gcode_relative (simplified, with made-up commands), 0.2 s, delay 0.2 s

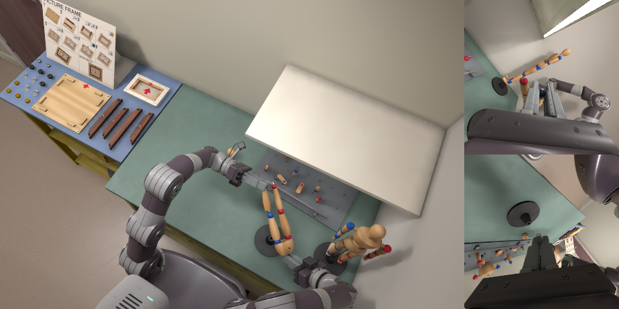R 299 -239 155, 22 74 -64, -76 54 37, 7. L 449 -62 260, -5 -99 12, -59 12 80, 16. Base. Camera 57 -154 1284, 39 21 -90, 49 -87 0

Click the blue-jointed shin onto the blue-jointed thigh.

T1 G91 G1 X0.0 Y0.0 Z0.0 A0.0 B0.0 C0.0 S0.2
T2 G91 G1 X0.8 Y-0.1 Z0.6 A0.0 B0.0 C0.0 S0.0
